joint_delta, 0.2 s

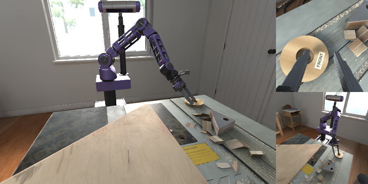R joints -70 48 -35 104 126 22 70, 495 459 36, 49 49 -72, 71 -71 0, 52. Torso joints 56. Camera 1138 -29 379, -91 22 -36, 24 97 -1

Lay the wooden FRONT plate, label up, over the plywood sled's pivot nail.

R495519493496526512487500
